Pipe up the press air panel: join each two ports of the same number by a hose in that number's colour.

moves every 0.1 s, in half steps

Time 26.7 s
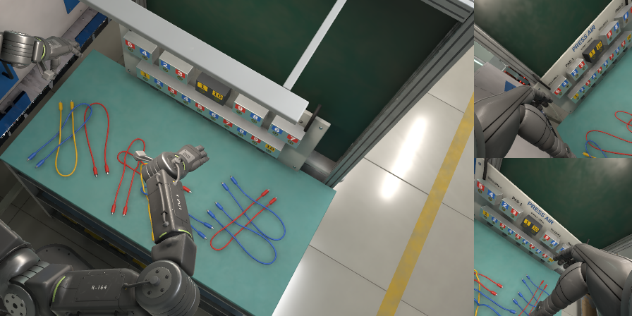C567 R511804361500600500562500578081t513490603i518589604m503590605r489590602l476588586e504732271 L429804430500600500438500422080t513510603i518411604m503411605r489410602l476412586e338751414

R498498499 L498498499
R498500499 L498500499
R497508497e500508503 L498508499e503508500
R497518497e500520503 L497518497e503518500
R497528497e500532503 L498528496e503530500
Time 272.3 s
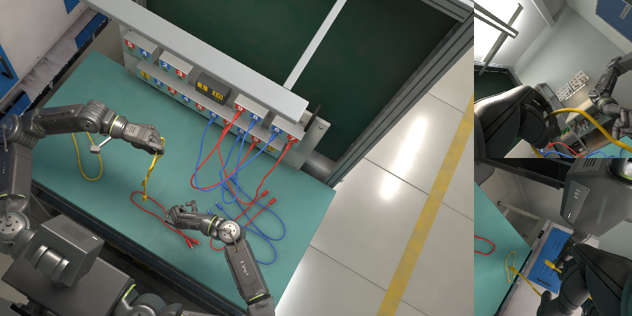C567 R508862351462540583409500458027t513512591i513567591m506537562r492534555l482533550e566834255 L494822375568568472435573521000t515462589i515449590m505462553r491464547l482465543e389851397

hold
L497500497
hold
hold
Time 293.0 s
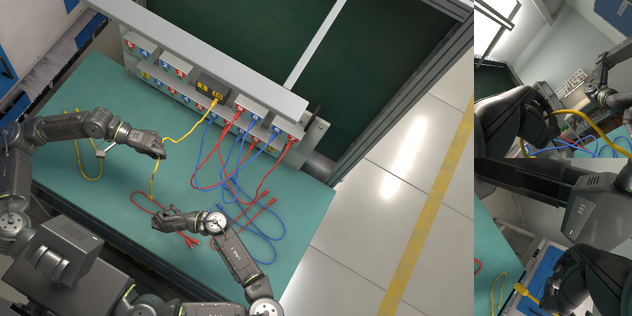C567 R495870348444543571421501438014t514521590i514558591m505537562r492534556l482532550e567832267 L496837377568568472435573521000t515462589i515449590m505462553r491464547l482465542e387861395

R498498499
hold
hold
hold
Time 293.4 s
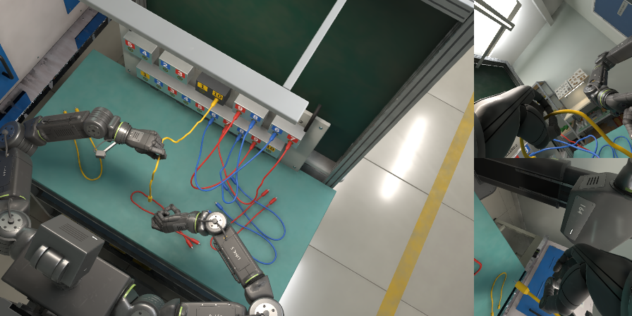C567 R495870348444543571422501438014t514521590i514558591m505537562r492534556l482532550e567832267 L496837377568568472435573521000t515462589i515449590m505462553r491464547l482465542e387861395

hold
R497498500
hold
hold
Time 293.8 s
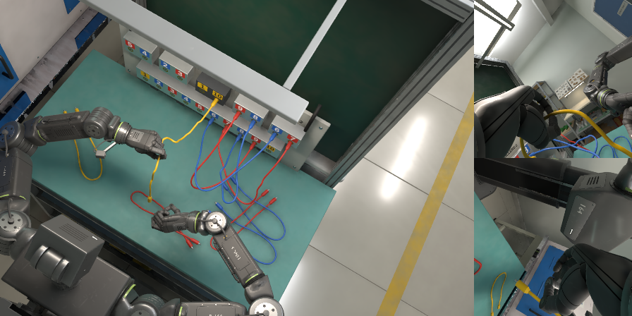C567 R495870348444543571422501438014t514521590i514558591m505537562r492534556l482532550e567831268 L496837377568568472435573521000t515462589i515449590m505462553r491464547l482465542e387861395

hold
R488508511
R481518526501500498500
R471526541503500497500
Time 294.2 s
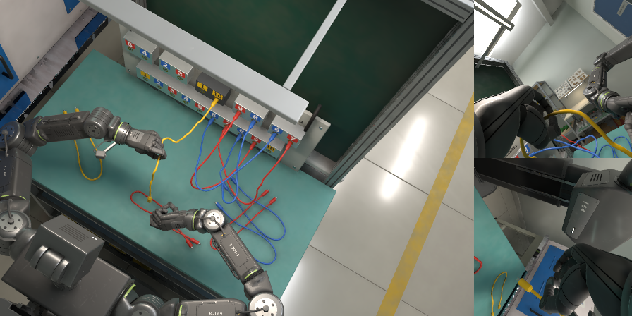C567 R493872351444543571422501438014t514521590i514558591m505537562r492534556l482532550e567831270 L496837377568568472435573521000t515462589i515449590m505462553r491464547l482465542e387861395

R469528547
R467524545503500497500
R468518541
R470510535
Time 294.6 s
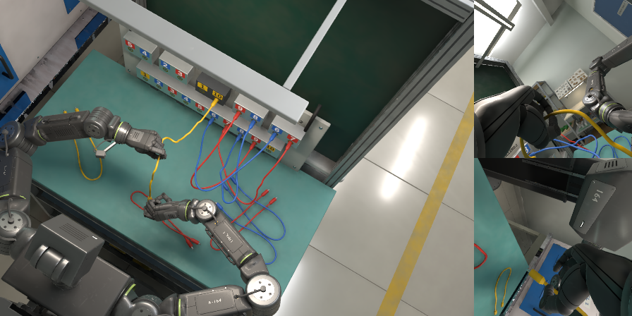C567 R488876359445543571422503438014t514521590i514558591m505537562r492534556l482532550e566832282 L496837377568568472435573521000t515462589i515449590m505462553r491464547l482465542e387861395

R474506531
R482502519
hold
hold
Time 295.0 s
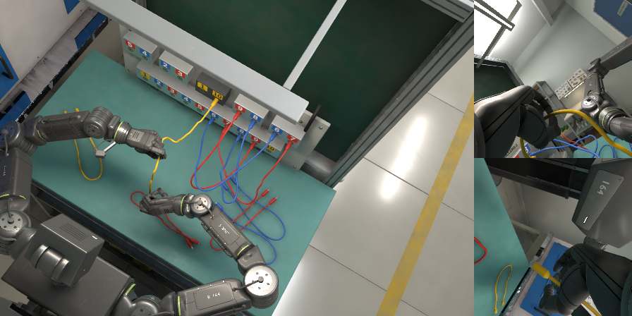C567 R485877362445543571422503438014t514521590i514558591m505537562r492534556l482532550e565832288 L496837378568568472435573521000t515462589i515449590m505462553r491464547l482465542e387861395

hold
hold
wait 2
Rt501505500i501496500m501500501
hold
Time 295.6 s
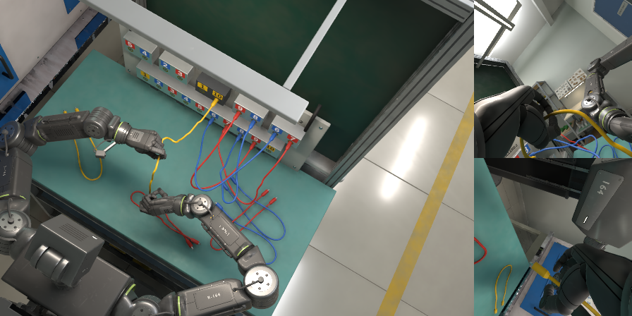C567 R485877362445543572422503438013t514521590i514557591m505537562r492534556l482532550e565832287 L496837377568568472435573521000t515462589i515449590m505462553r491464547l482465542e387861395

Ri500495500
Rt500502500i500496500
Rt500501500i500496500
Rt500501500i501496500
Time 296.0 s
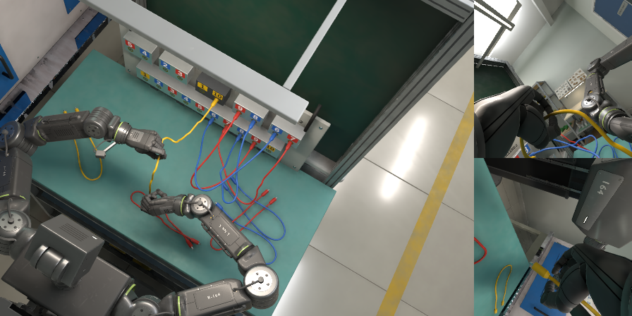C567 R485877362445543572422503438006t515526590i515552591m506537563r492534556l482532550e565832287 L496837377568568472435573521000t515462589i515449590m505462553r491464547l482465542e387861395

Rt500502500i501496500
Rt500503500i501496500
Rt500503500i500496500
Rt500504500i500496500
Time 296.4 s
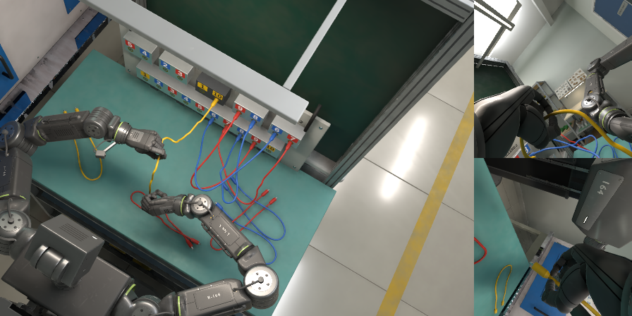C567 R485877362445543572422503438001t515528590i516547591m506537563r492534556l482532550e565832287 L496837377568568472435573521000t515462589i515449590m505462553r491464547l482465542e387861395

Rt500504500i500496500
Rt500504500i501495500
Rt500505500i501495499
Rt500505499i501494498
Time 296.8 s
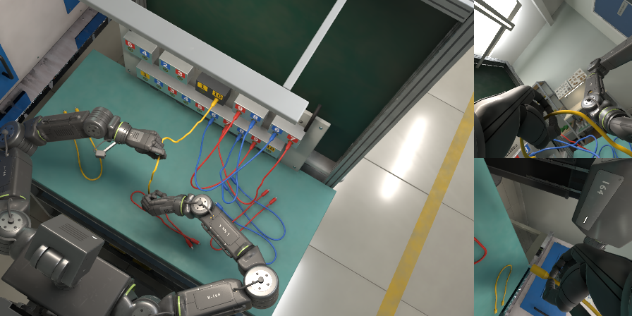C567 R485877362445543572422503438000t515530592i516545593m506537563r492534556l482532550e565832287 L496837377568568472435573521000t515462589i515449590m505462553r491464547l482465542e387861395

Rt501506496i501494496m500500499
Rt502515490i503486489m500500497r500500498l500500498
Rt504522484i505480482l501500498
Rt504524483i505479481m500500497r500500497l501500498
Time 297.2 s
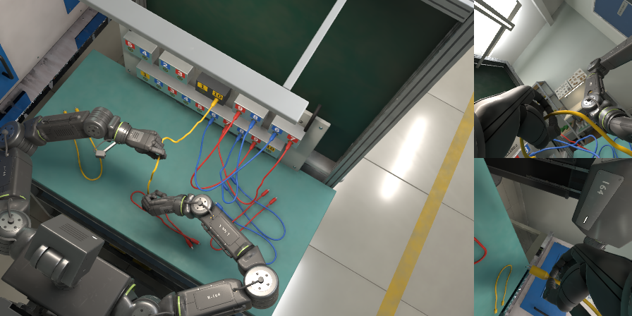C567 R485877362445543572422503438000t515531591i516544592m506537560r492534554l482532549e565832287 L496837377568568472435573521000t515462589i515449590m505462553r491464547l482465542e387861395

Ri505479482m500500497l501500498
Rr500500498
Rm500500497r500500498l500500498
Rr500500498l500500498
Rm500500497r500500498
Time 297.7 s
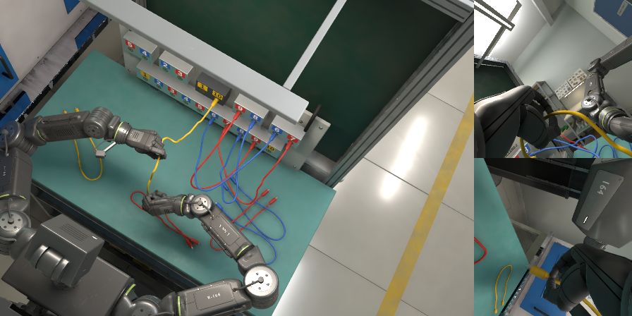C567 R485877362445543572422503438000t515531591i516544592m506537556r492533551l482533546e565832287 L496837377568568472435573521000t515462589i515449590m505462553r491464547l482465542e387861395

Rr500500498l500501498
R511494493505500494500m500500498r500500498e499484492
R531486485513498485500m500501498r500501498
R563472472525496474500l500501499 L505500497500498500500
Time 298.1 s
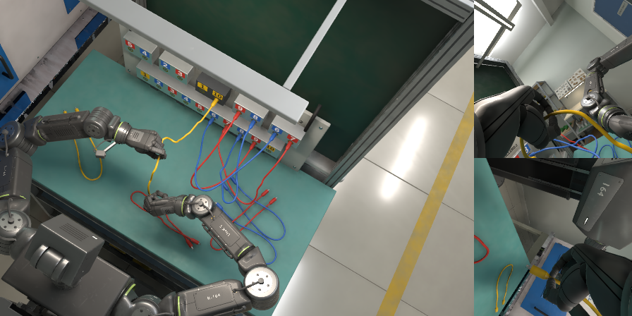C567 R487876362446543573422507438000t515531591i516544592m506537554r492534549l482533544e565830286 L496837378568568472435573521000t515462589i515449590m505462553r491464547l482465542e387861395

R589462460534494463500 L521502494500492500500
R609454451540492455500r500501499l500501499 L541506492502484501500
R618452447543492452500 L559510492502476501500
R622454451544492451500l500501499 L570512491500472500500
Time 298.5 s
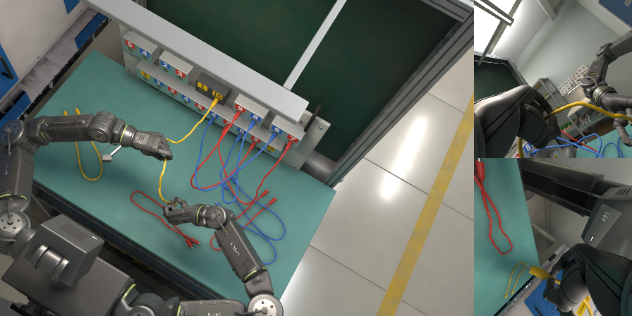C567 R504869354452538580430538440000t515531591i516544592m506538553r492535548l482535543e566827267 L501838377569568478433573516000t515462589i515449590m505462553r491464547l482465542e390858396

R623460457544494451500r499501499 L576514491500470500500
R625470467545494449500 L579514490500468500500
R626480475545492449500 L579512490501466498500
R625490485545492449500 L580512492501466498500
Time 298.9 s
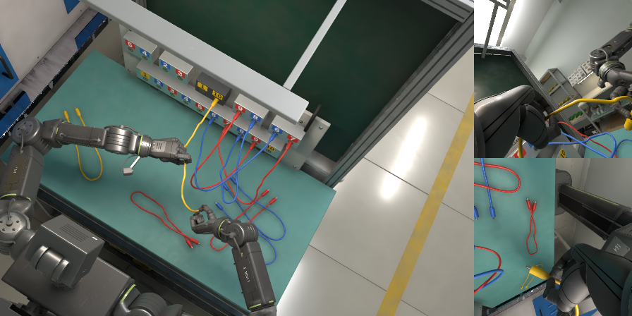C567 R526863348459528587448571452000t515531591i516544592m506538553r491536547l482535543e564833248 L515841376572569490431572504000t515462589i515449590m505462553r491464547l482465542e401857397

R623500497544492451500r500501500 L580512492500466497500
R621508505543494452500 L579512493500466497500
R619516511541494454500 L579512490498466499500
R617520513540494455500 L577512492500466500500
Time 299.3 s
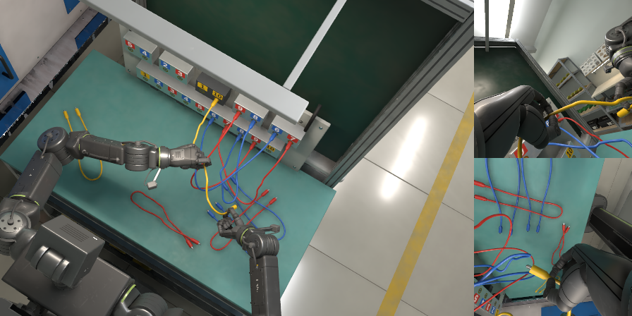C567 R547863349460516590473592472000t515531591i516544592m506538553r491536547l482535543e562839242 L529843375573568504432573490000t515462589i515449590m505462553r491464547l482465542e418865393

R616522514540494455500 L577512492500466500500
R607520512538496458500 L568512494501470498500
R592518512532498465500 L554510495501476498500
R564512507523498472500 L534504497501484498500
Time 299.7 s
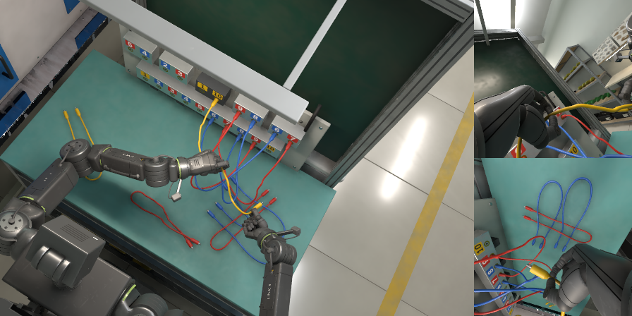C567 R566867351460505591496600493000t515531591i516544592m506538553r491536547l482535543e562840240 L542845375571568517435573479000t515462590i515449590m505462553r491464547l482465542e433868386

R535506506 L515502497
hold
hold
hold
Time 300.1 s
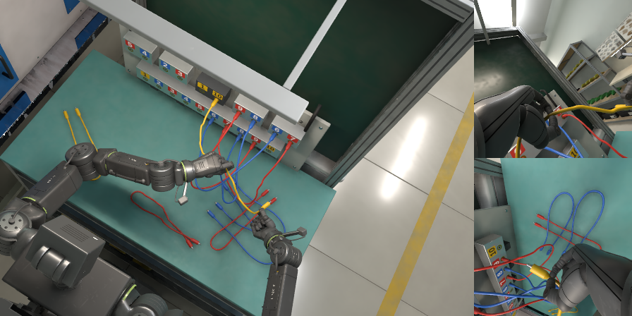C567 R571868352459503591503600498000t515531591i516544592m506538553r491536547l482535543e562840241 L544846374571568520436573477000t515462590i515449590m505462553r491464547l482465542e436869384

hold
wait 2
L494496500
hold
hold
